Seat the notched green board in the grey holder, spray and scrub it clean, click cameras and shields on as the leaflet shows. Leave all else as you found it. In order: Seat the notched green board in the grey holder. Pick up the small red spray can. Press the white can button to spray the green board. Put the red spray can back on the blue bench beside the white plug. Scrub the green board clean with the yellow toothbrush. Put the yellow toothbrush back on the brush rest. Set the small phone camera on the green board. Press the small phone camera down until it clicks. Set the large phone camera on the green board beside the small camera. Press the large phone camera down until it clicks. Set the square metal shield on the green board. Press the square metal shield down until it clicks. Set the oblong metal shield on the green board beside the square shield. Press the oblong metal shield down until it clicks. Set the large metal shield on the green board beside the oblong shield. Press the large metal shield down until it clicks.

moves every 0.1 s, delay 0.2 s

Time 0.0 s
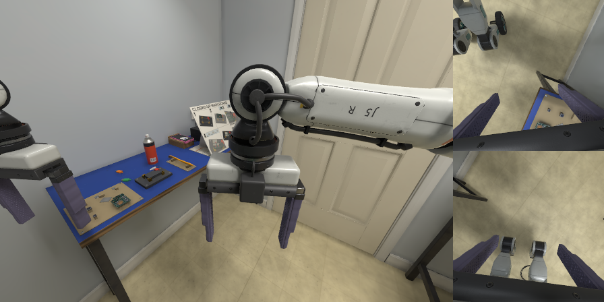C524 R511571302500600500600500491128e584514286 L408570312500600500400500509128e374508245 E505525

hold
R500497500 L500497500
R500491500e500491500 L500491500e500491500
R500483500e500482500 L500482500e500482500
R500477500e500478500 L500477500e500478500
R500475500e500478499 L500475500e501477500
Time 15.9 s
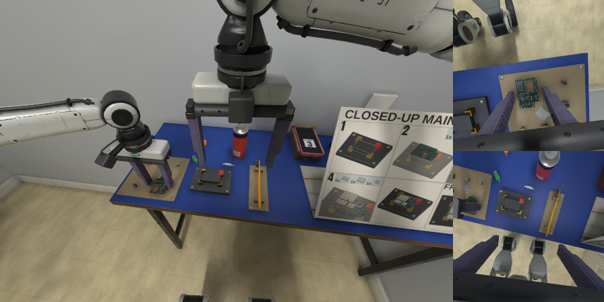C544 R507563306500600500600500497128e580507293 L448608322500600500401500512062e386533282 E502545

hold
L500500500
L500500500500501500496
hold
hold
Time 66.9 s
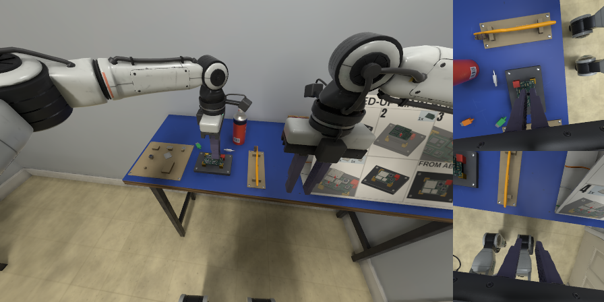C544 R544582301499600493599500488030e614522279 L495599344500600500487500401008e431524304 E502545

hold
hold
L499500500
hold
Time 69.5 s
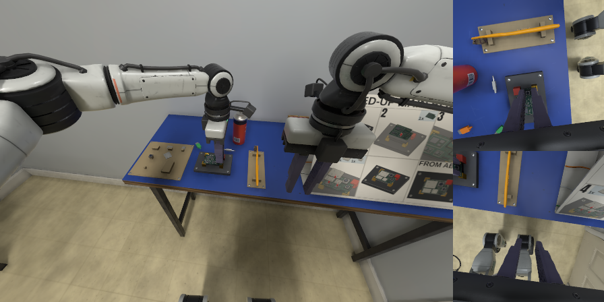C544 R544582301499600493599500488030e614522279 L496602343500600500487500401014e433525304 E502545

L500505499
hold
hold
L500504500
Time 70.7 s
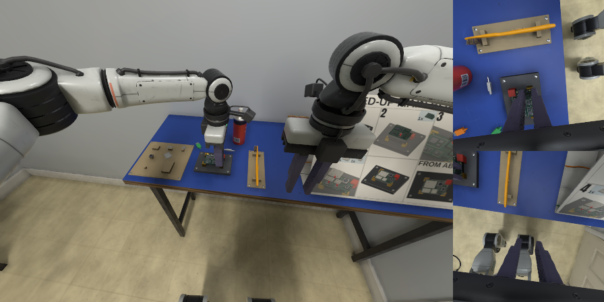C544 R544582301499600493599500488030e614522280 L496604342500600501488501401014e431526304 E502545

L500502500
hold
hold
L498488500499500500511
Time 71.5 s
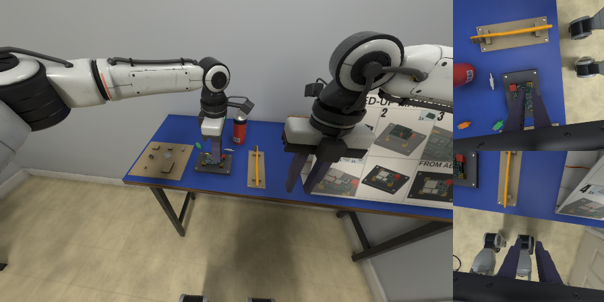C544 R544582301499600493599500488030e614522279 L493597342500600500487500401024e430523303 E502545

L441501511
L441502510500501501500e463501485
L442501510e467500484
L442501510e470502484
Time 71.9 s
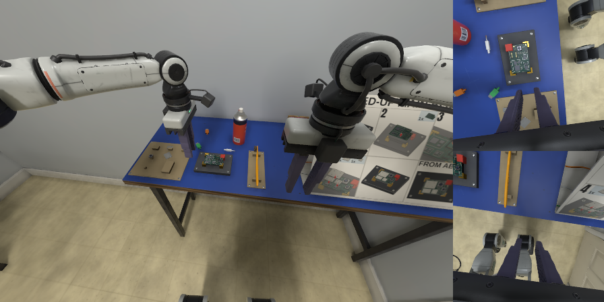C544 R544582301499600493599500488030e614522279 L468596347501600500487500401025e413523299 E502545

L442502511e473504484
L443505511e477504485
L448509509
L468516506
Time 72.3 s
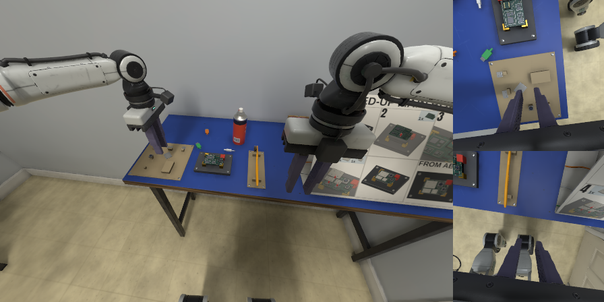C544 R544582301499600493599500488030e614522279 L442597351500600500486500401025e399524291 E502545

L487521502
L497514501
L500504500
hold
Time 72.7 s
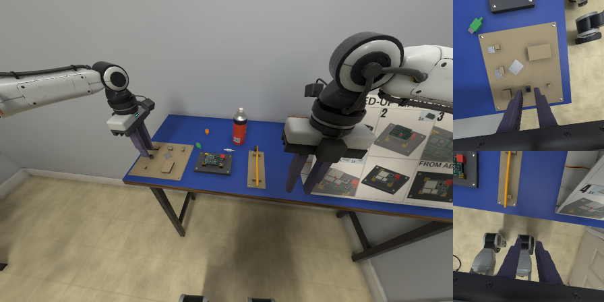C544 R544582301499600493599500488030e614522279 L430604353500600500486500401025e394527288 E502545

hold
L500504500500502500500
L499507500500504500500
L499508500500503500500
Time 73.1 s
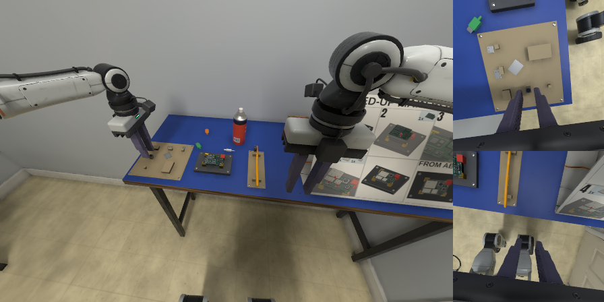C544 R544582301499600493599500488030e614522279 L430605353500600500486500401025e394528288 E502545

L500507500
hold
hold
hold
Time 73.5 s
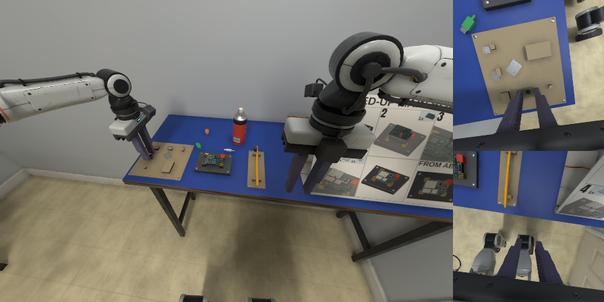C544 R544582301499600493599500488030e614522279 L430608353500600500483500402025e394529288 E502545

L500500500500500500497
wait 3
L500500500500500500497
L500500500500500500497
L500500500500500500497
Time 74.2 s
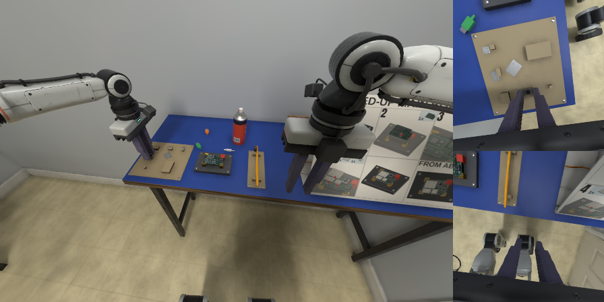C544 R544582301499600493599500488030e614522279 L430608353500600500483500402021e394529288 E502545

L500500500500500500497
L500500500500500500497
L500500500500500500497
L500500500500500500497
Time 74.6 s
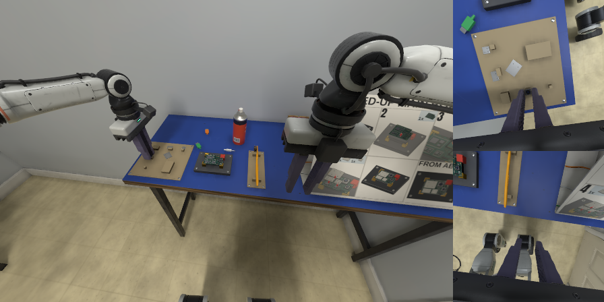C544 R544582301499600493599500488030e614522279 L430608353500600500483500402015e394529288 E502545

L500500500500500500497
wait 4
L502487500
L507475500
L526477498
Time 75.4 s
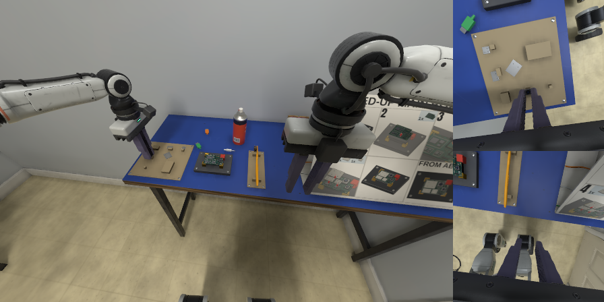C544 R544582301499600493599500488030e614522279 L430608353500600500483500402012e394529288 E502545

L546487497500499500500e520490513
L555494497e527492517
L557496496500499500500e530494517
L557498495500499500500
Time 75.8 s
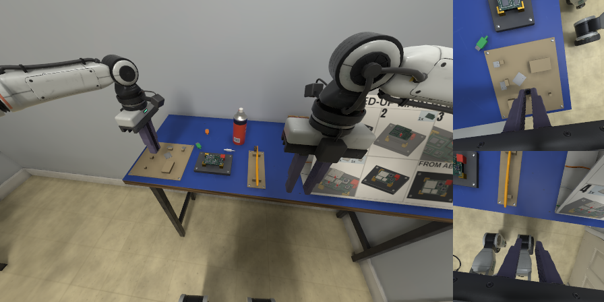C544 R544582301499600493599500488030e614522279 L441599353500600500483500401012e398525291 E502545

L558498496500499500500
L558498496500499499500
L557498496500499499500e539498512
L552500497e540498510
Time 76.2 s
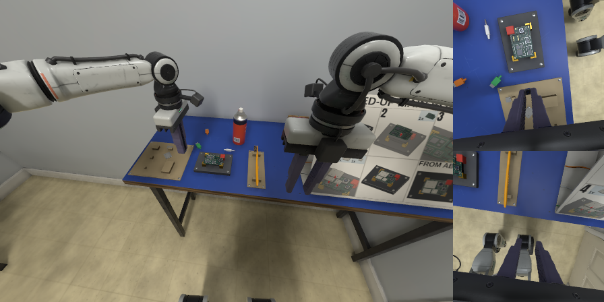C544 R544582301499600493599500488030e614522279 L467598351499600500485500401012e413524299 E502545

L544502498500499500500
L527511498
L511517499
L502513500501500499500
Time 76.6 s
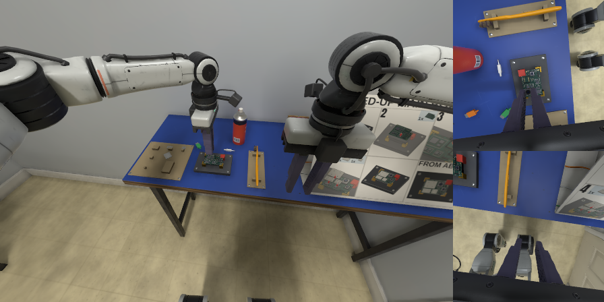C544 R544582301499600493599500488030e614522279 L490598349499600499486499401012e431524304 E502545

hold
hold
hold
L500502500
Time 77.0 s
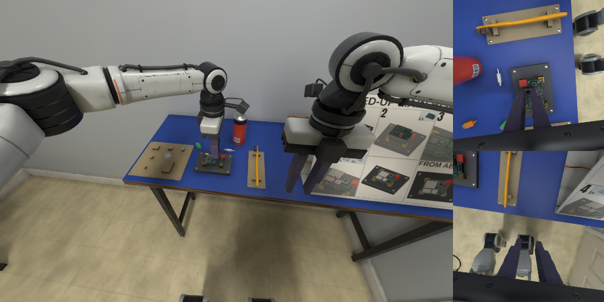C544 R544582301499600493599500488030e614522279 L493603349500600500487500401012e433526304 E502545

L500504500
L500504500
L500503500
hold
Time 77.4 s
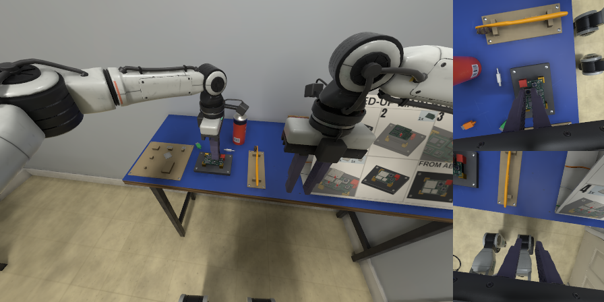C544 R544582301499600493599500488030e614522279 L493604349500600500487500401012e433527304 E502545

hold
L500501500500500500506
hold
hold
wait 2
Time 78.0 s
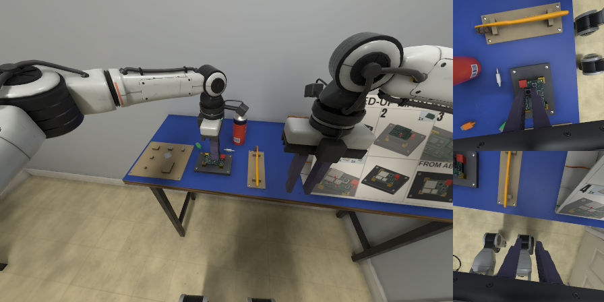C544 R544582301499600493599500488030e614522279 L493604349500600500487500401014e433527304 E502545

hold
L500499500
L500495500
L501491501
L504493507
L506498512
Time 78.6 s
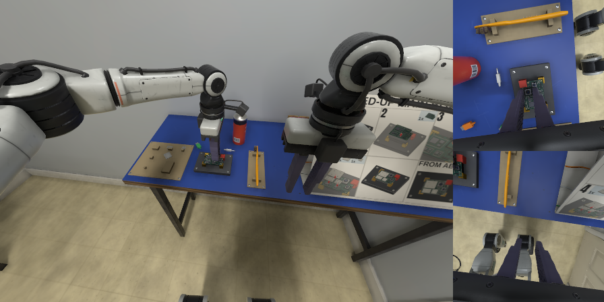C544 R544582301499600493599500488030e614522279 L493604349500600500487500401018e433527304 E502545

L504504508
L501506502
L500504500
hold
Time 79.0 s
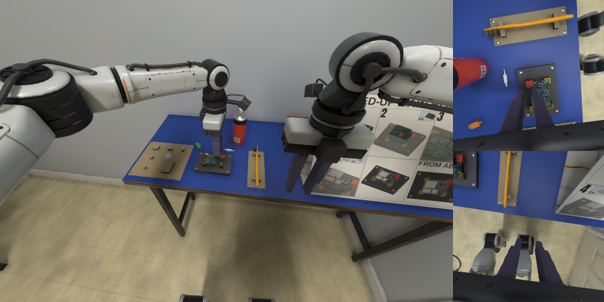C544 R544582301499600493599500488030e614522279 L494602352500600500487500401018e436528305 E502545

hold
L500504500
L500506500
L500508500
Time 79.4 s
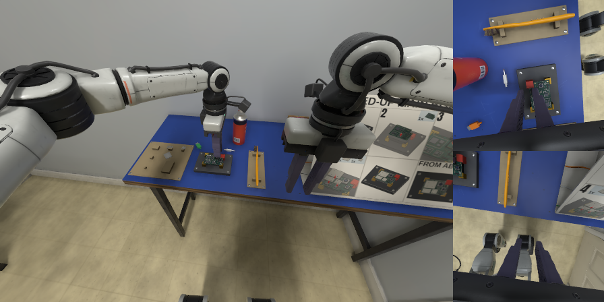C544 R544582301499600493599500488030e614522279 L494603352500600500487500401018e437528305 E502545

L500510500
L500510500
hold
L500506500
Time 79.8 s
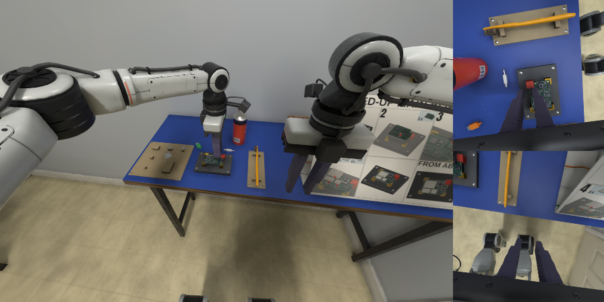C544 R544582301499600493599500488030e614522280 L494604353500600500487500401019e437528305 E502545

L500502500
hold
hold
hold
hold
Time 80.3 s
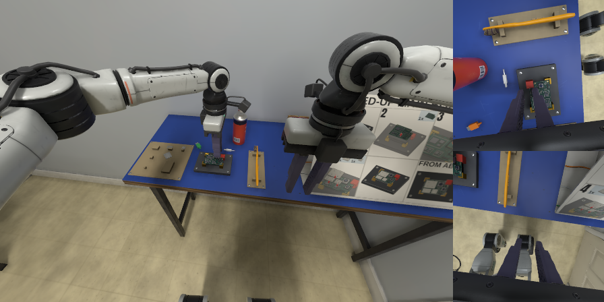C544 R544582301499600493599500488030e614522279 L494603352500600500486500401019e437528305 E502545

L499488501500500500508e500491499
L495476503500503500500e498485498
L487480506500516500500e491490497
L479493510500531500500e487499498
L472501514500539500500e485505499
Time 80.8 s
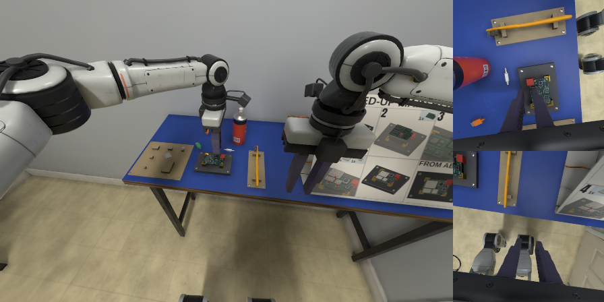C544 R544582301499600493599500488030e614522279 L493598353500600500485500401018e436525304 E502545

L468505515500542500500e484507499
L467506515500543500500e484507498
L467506515500543500500e486506498
L468506515500543500500e490505499
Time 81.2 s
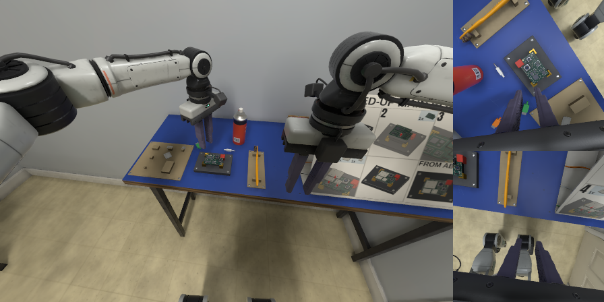C544 R544582301499600493599500488030e614522279 L482597358500600500435500424027e430526304 E502545

L470506515500543500500
L474506513500542501500
L478506510501537501500
L483511507501523500500
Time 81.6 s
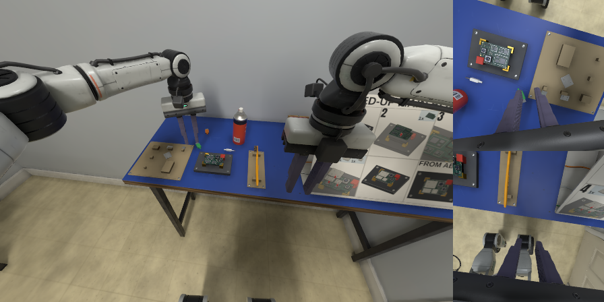C544 R544582301499600493599500488030e614522279 L467600365501600500402501480027e425529303 E502545

L487515506
L493511504
hold
hold
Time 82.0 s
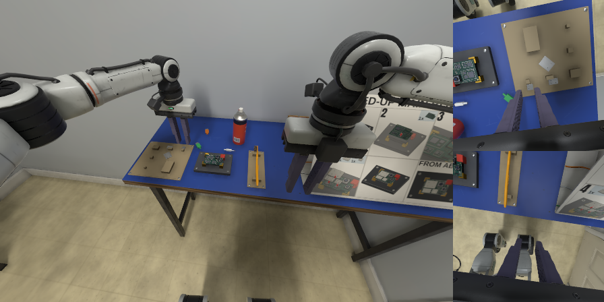C544 R544582301499600493599500488030e614522279 L459605369501600500401501516027e423532303 E502545

hold
hold
L500505499500498501500
L500509499500497500500
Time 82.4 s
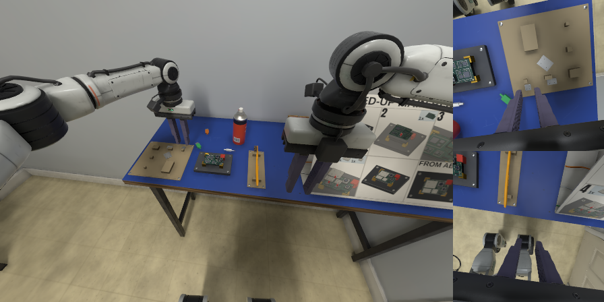C544 R544582301499600493599500488030e614522279 L459605369500600500401500516027e423533303 E502545

L501512500500498500500
L500513501
L500508500
hold
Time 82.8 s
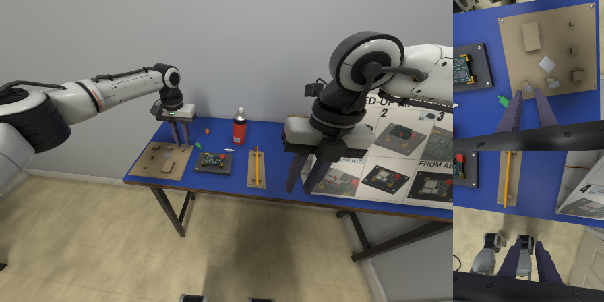C544 R544582301499600493599500488030e614522279 L459609369500600500401500513027e423535303 E502545

hold
L500501500499500500497
hold
hold
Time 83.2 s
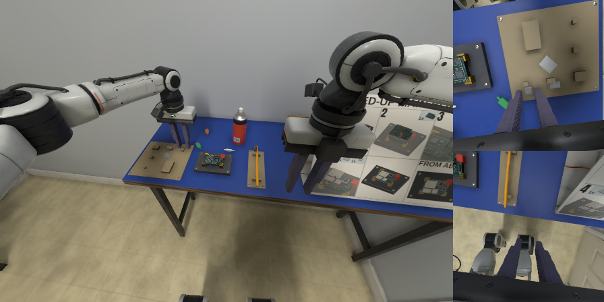C544 R544582301499600493599500488030e614522279 L459611369500600500401500513027e423536303 E502545

hold
L500501500500500500497
hold
L500501500500500500497
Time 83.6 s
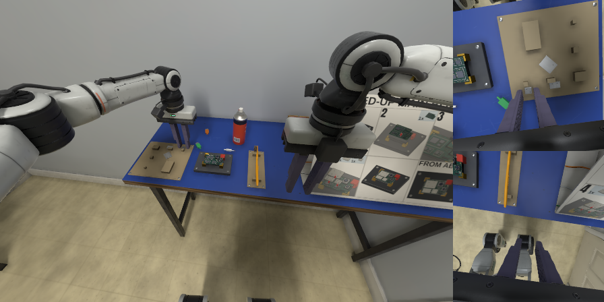C544 R544582301499600493599500488030e614522279 L459611369500600500401500513020e424536303 E502545

hold
L500501500500500500497
hold
L500501500500500500497
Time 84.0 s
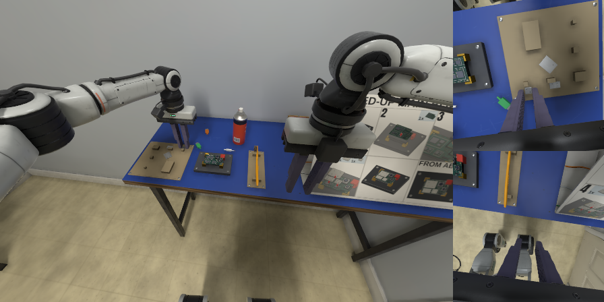C544 R544582301499600493599500488030e614522279 L459611369500600500401500513015e424536303 E502545

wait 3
Re500500500 L500487500e499489500
L501473499500502500500
L506471496500512500500
L511479491500524500500
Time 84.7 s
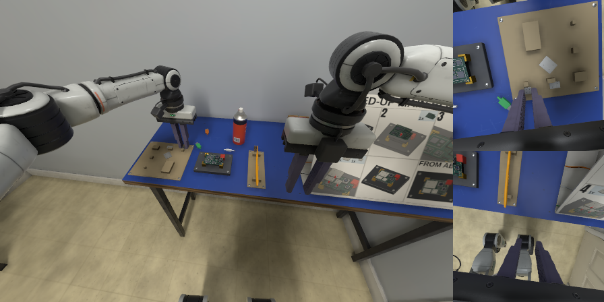C544 R544582301499600492599500488030e614522279 L459609369500600500401500513014e424534303 E502545

L512489489500534500500
L512495489500540500500
L514498488500542500500e498496499
L515499487500543500500
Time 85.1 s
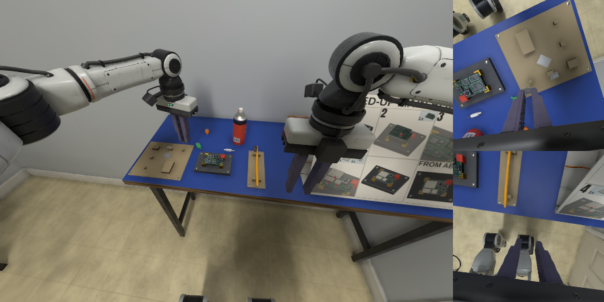C544 R544582301499600493599500488030e614522279 L463599365500600500411500545014e422530302 E502545

L515499487499543500500
L515500486499543500500
L515500486500543500500
L514499487500543500500e499498499
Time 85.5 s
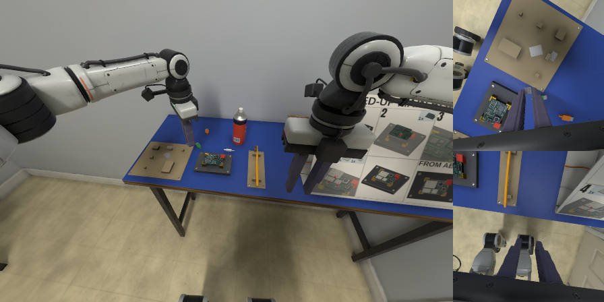C544 R544582301499600493599500488030e614522279 L469598360500600500458500591014e421529302 E502545

L515499487499543500500e503496500
L516499487499543499500e502499500
L515499487500543499500e502500501
L514499487500543500500
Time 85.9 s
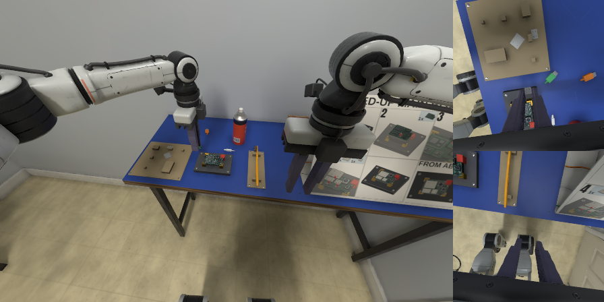C544 R544582301499600493599500488030e614522279 L476598354500600500523500597014e422528302 E502545

L515499487500543500500
L516499486500543500500
L515499487500543500500e505498501
L513500488500542500500
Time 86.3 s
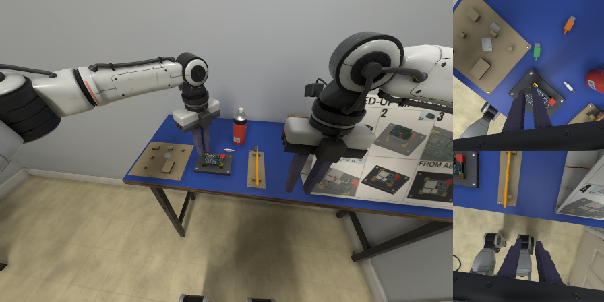C544 R544582301499600493599500488030e614522279 L483598348500600500579500562014e423529303 E502545

L511501490500538499500
L509504492499531499500
L506511494499518500500
L504518496500506500500
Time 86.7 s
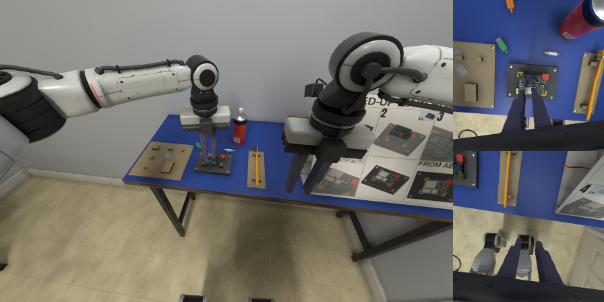C544 R544582301499600493599500488030e614522279 L489598342500600500600500503014e424529303 E502545

L502513498
hold
L500500500
hold
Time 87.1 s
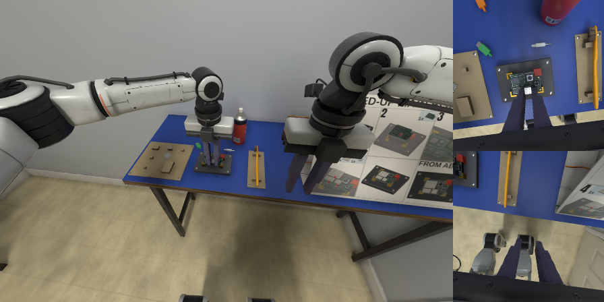C544 R544582301499600493599500488030e614522279 L491603341500600500599500487014e425533303 E502545

L500501500
L500502500
L500503501
L500503501
L500503500
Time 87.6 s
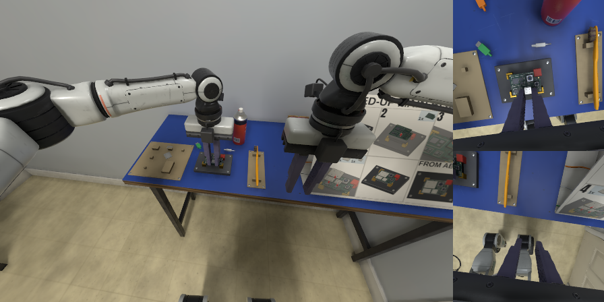C544 R544582301499600493599500488030e614522279 L491604341500600500599500487014e425533303 E502545

hold
hold
hold
L500500500500500500506
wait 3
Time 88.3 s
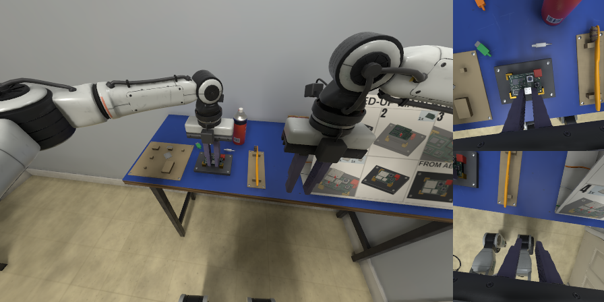C544 R544582301499600493599500488030e614522279 L491605341500600500599500487014e425533303 E502545

hold
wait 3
L500498500
L500495500
L496494502
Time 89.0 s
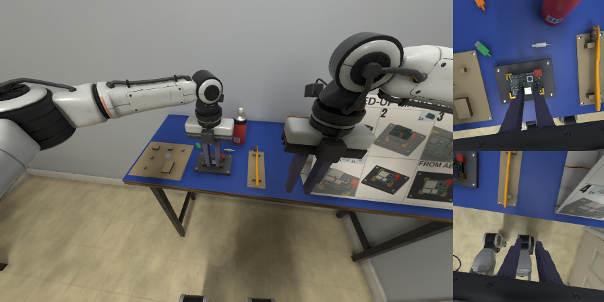C544 R544582301499600493599500488030e614522279 L491605341500600500599500487020e425533303 E502545

L489497506
L489502507e495498499
L495506503
L499505500
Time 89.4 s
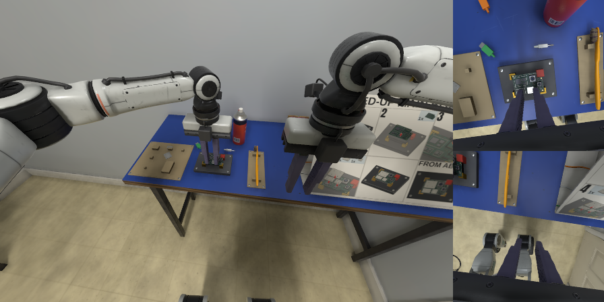C544 R544582301499600493599500488030e614522279 L488603342500600500599500487020e424533303 E502545

L500503500
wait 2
L500505500
L500508500
L499510500500500501500
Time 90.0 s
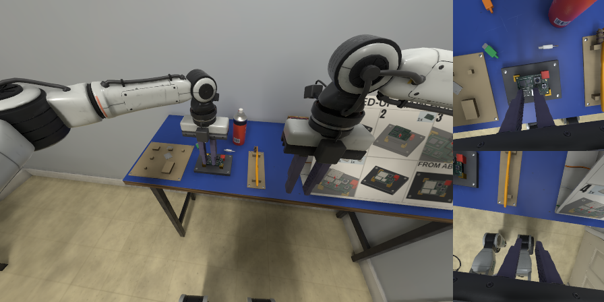C544 R544583301499600493599500488030e614523279 L487605343500600500599500487020e423533303 E502545

L499512500
hold
hold
L499507500
L499503500
